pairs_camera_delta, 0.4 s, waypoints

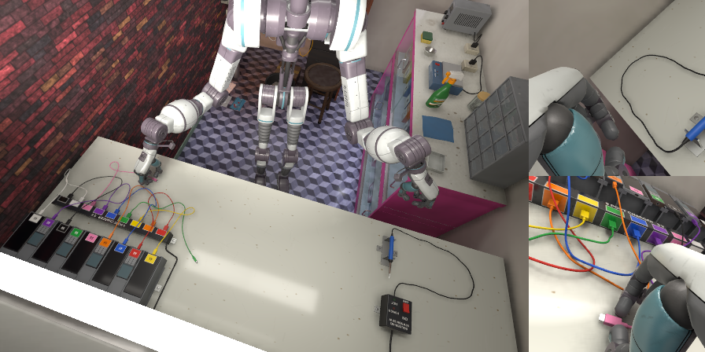R -527 16 1237, -1 60 80, -61 63 -48, 5, tips 24 40 133, 27 74 136, 9 55 79. L 567 98 1018, -4 50 86, -84 -48 24, 3, tips 24 -41 133, 27 -75 135, 9 -55 93. Base. Camera 1102, 5 -50 -86

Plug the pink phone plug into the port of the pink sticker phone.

R: position x=+0 y=+1 z=+3 grip=-1 thumb thumb_x=+0 thumb_y=+0 thumb_z=+0 index index_x=+0 index_y=+2 index_z=-1 middle middle_x=+0 middle_y=-2 middle_z=+12 | L: grip=-1 thumb thumb_x=+0 thumb_y=+0 thumb_z=+1 index index_x=+0 index_y=+0 index_z=+1 middle middle_x=+0 middle_y=+0 middle_z=+1 | base forward=+0 left=+0 turn_left=+0.0
